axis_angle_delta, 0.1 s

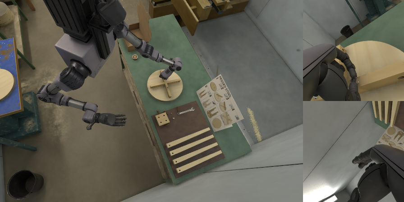R 310 -285 1374, 53 17 83, 81 18 -56, 96, tips 15 -12 123, 26 105 124, 5 106 125, -16 106 122, -40 102 103. L 395 387 930, 0 0 -100, 58 82 0, 1, tips 15 -35 108, 22 -56 110, 5 -45 62, -12 -43 56, -28 -40 51. Base. Camera 591 -510 2409, -12 38 -92, 91 42 5

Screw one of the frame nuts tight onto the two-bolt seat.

right position: 0.0 0.0 0.0; thumb: 0.0 0.0 0.0; ring: 0.0 0.0 0.0
left position: 0.1 0.1 0.0; rotation: 0.00 0.00 1.00 1.5; gripper: 0.0; thumb: 0.1 -0.2 -0.1; index: 0.0 0.4 -0.2; middle: 0.0 0.0 0.0; ring: 0.0 0.0 0.0; little: 0.0 0.0 0.0
base: 0.0 0.0 0.0
